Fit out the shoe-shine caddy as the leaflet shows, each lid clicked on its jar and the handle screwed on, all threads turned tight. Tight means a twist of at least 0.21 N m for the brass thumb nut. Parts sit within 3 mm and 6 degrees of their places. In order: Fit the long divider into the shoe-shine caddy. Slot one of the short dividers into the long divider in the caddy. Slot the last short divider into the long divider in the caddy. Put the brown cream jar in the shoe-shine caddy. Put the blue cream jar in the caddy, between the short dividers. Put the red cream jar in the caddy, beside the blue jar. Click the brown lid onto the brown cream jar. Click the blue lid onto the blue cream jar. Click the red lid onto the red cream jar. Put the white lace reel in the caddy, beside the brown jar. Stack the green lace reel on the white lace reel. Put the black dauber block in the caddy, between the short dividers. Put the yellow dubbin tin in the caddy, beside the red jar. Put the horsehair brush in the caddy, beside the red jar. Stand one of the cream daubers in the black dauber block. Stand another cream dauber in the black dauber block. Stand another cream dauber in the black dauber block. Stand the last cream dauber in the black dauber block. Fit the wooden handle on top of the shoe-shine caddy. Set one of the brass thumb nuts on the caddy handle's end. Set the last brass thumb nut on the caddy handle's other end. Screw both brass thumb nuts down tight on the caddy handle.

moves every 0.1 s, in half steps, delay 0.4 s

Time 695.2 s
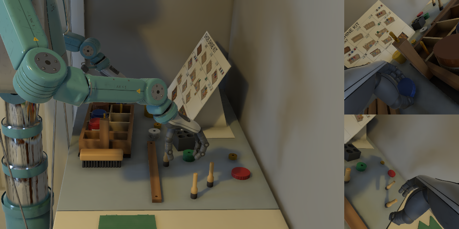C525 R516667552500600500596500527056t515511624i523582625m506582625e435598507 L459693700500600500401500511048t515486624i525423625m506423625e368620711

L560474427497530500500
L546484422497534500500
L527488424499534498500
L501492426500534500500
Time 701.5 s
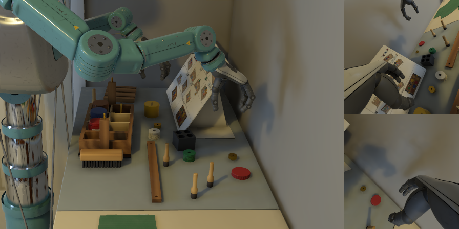C525 R547640574499600500599501513061t515509624i523585625m506585625e461594532 L493653671513599504405511529055t516489624i524418625m506419625e400629703

L488462593497464490500
L478464597497464490500
L471466597497466490500
L464468595497468490500
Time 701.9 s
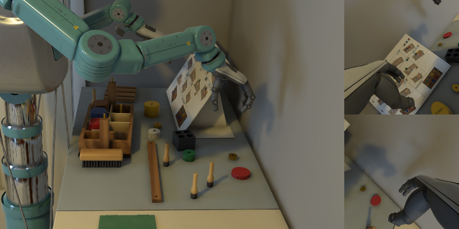C525 R547640574500600500599500513061t515509624i523585625m506585625e461594532 L497645688519598507402519503055t516489624i524418625m506419625e399629703

L466474581497474492500
L472482559498482494500
L484488535499490496500
L494496515
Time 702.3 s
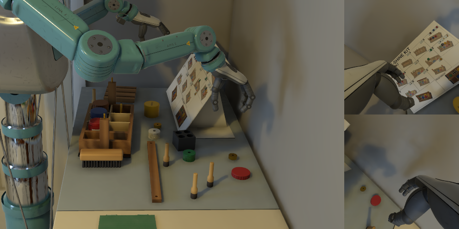C525 R547640574500600500599500513061t515509624i523585625m506585625e461594532 L493638707524597509405526480055t516489624i524418625m506419625e393628705

L498500504501498502500
hold
hold
R500504500 L502504499
